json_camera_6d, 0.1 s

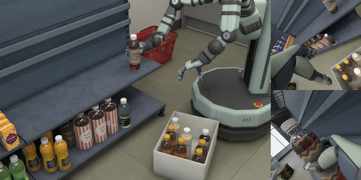R -7 -215 1790, -21 56 -80, -98 -9 19, 53, tips 12 7 104, 17 73 105, 3 73 105, -11 74 102. L 258 -57 1465, 3 83 56, 97 12 -23, 76, tips 12 5 105, 18 -84 106, 3 -83 105, -10 -84 102. Camera 1350, -3 -83 -56
{"right": {"position": [-0.007, -0.215, 1.790], "rotation": [-0.034, -0.821, -0.569, -0.978, -0.089, 0.188], "gripper": 0.053, "thumb": [0.012, 0.007, 0.104], "index": [0.017, 0.073, 0.105], "middle": [0.003, 0.073, 0.105], "ring": [-0.011, 0.074, 0.102]}, "left": {"position": [0.258, -0.057, 1.465], "rotation": [0.256, -0.551, 0.795, 0.966, 0.122, -0.226], "gripper": 0.076, "thumb": [0.012, 0.005, 0.105], "index": [0.018, -0.084, 0.106], "middle": [0.003, -0.083, 0.105], "ring": [-0.010, -0.084, 0.102]}}

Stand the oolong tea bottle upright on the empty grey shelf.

{"right": {"position": [-0.007, -0.211, 1.791], "rotation": [-0.037, -0.816, -0.577, -0.976, -0.093, 0.195], "gripper": 0.039, "thumb": [0.015, 0.033, 0.100], "index": [0.017, 0.058, 0.104], "middle": [0.003, 0.065, 0.104], "ring": [-0.011, 0.070, 0.102]}, "left": {"position": [0.285, -0.016, 1.484], "rotation": [0.271, -0.549, 0.790, 0.962, 0.131, -0.239], "gripper": 0.076, "thumb": [0.013, 0.005, 0.105], "index": [0.018, -0.084, 0.106], "middle": [0.003, -0.083, 0.105], "ring": [-0.010, -0.084, 0.102]}}
